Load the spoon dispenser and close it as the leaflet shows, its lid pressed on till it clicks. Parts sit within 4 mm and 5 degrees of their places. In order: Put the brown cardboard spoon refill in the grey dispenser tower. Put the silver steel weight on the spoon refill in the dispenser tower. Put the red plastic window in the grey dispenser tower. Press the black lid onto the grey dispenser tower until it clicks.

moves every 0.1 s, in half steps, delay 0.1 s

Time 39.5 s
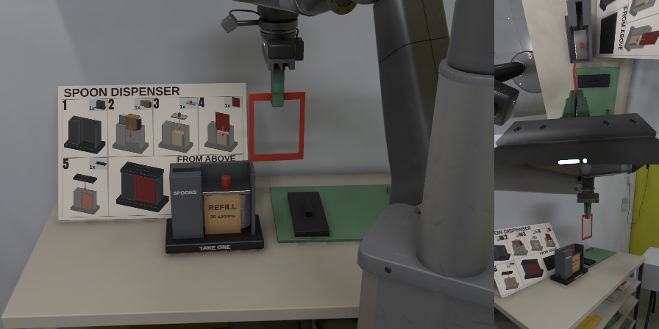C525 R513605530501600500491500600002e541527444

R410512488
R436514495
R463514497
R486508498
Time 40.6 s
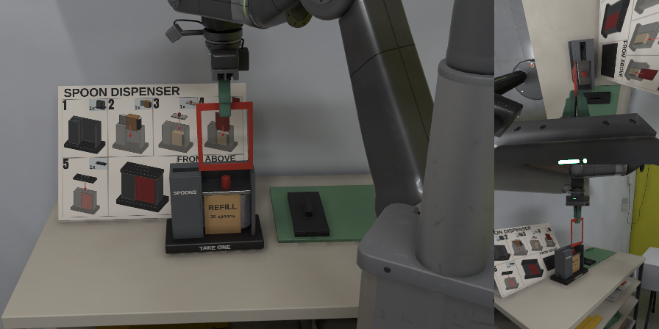C525 R489608527500600500491500600002e531532446

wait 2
R503500497
R503504497
R503506500
R503504500
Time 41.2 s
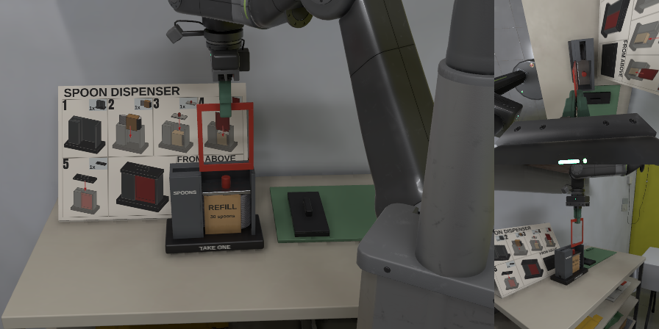C525 R489609527500600500491500600002e531532446

R503502497
hold
hold
hold
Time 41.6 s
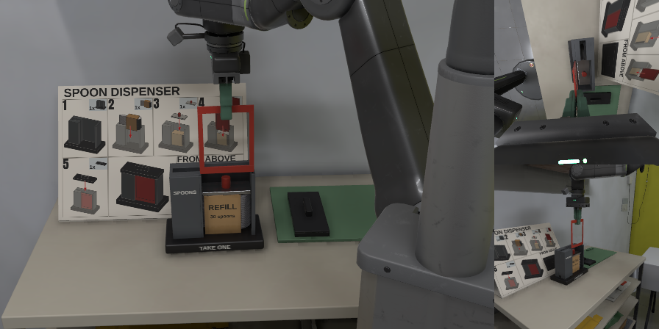C525 R489610527500600500491500600002e531532447

R500498500
R500500500
R501504498
R501506498
R501506498
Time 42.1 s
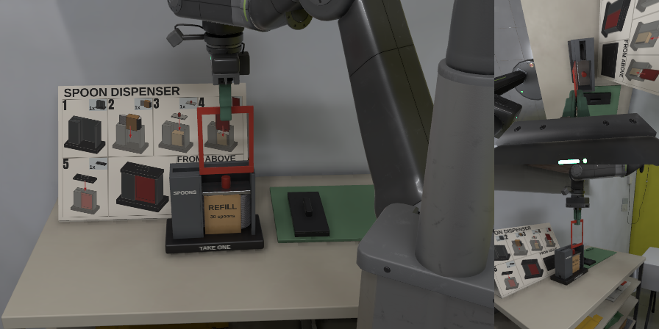C525 R489611527500600500491500600002e531532447

R501506498
R501504498
hold
hold
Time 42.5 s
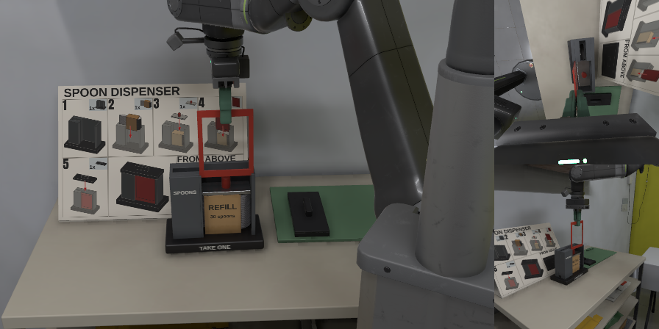C525 R489612528500600500491500600002e531532447

hold
R501518498
R501540498
R501556498
R503562497
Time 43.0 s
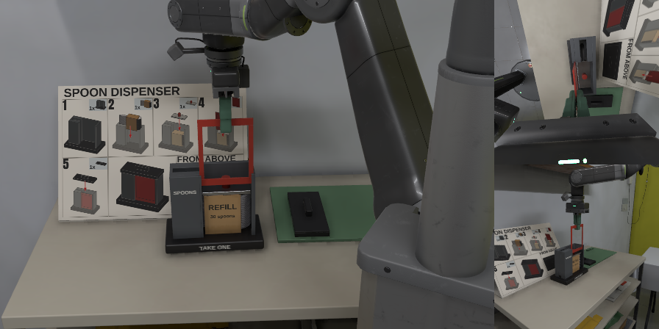C525 R489618528500600500491500600002e530533448

R503564497
R501564498
R501566498
R501562498
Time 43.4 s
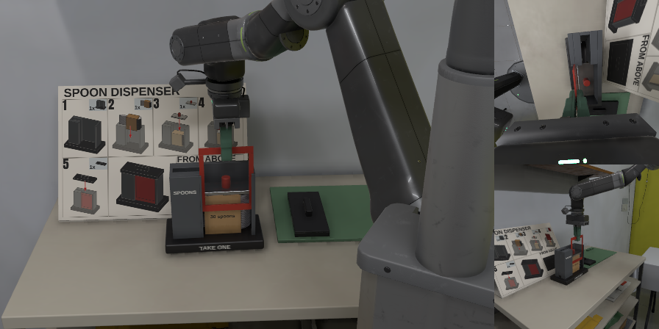C525 R489633528500600500491500600002e528536451

R501550498
R501536498
R503526497
R503518497500500500515
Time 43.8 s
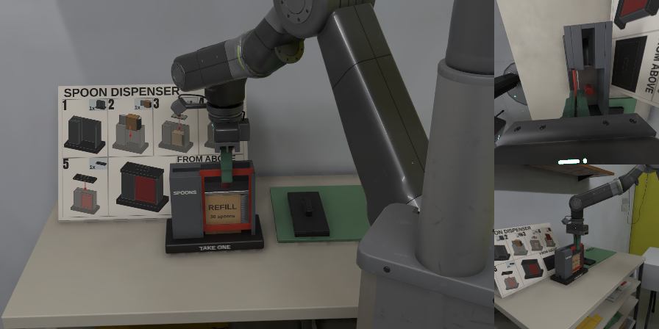C525 R489643528500600500491500600002e525539455

R501508498500500500507
hold
hold
hold
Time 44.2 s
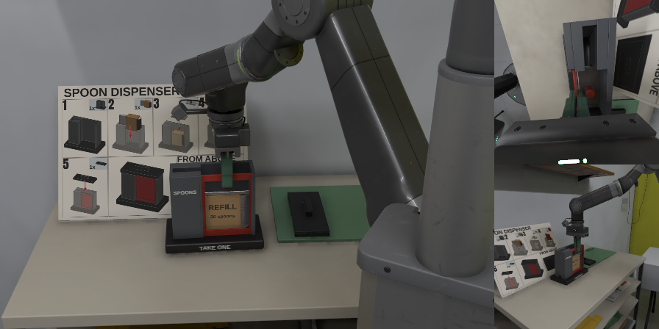C525 R489646527500600500491500600008e524540456

hold
hold
hold
R501496498
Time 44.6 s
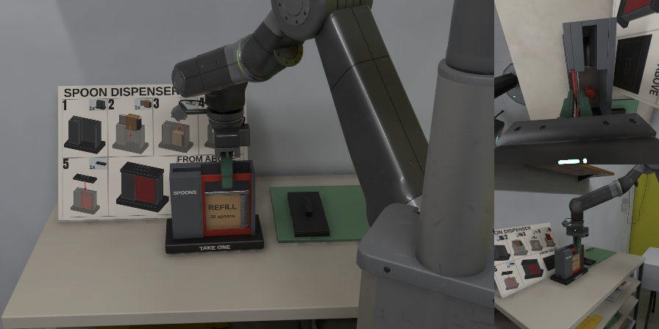C525 R489646528500600500491500600008e524540456

R501476498
R503452497502498501524
R513432498500486500500
R527424499500474500500
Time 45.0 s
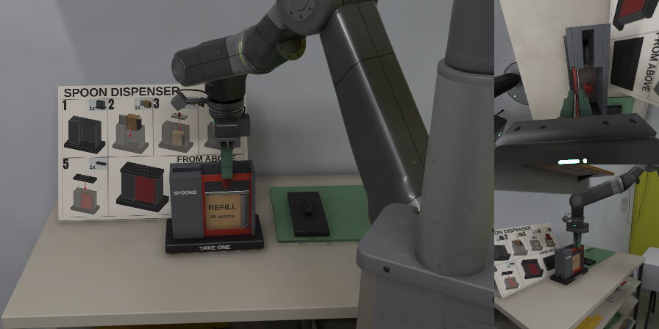C525 R490639527500600500489500599008e526538454

R549440505500460500500
R567468510500452500500
R577498518500448500500
R577518524500446500500
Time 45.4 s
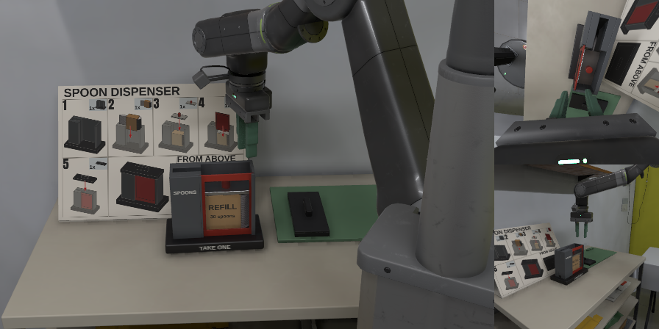C525 R499628529500600500463500593032e533533450

R570534529500446500500
R565542532500448500500
R559548535501448498500
R554552536501446498500
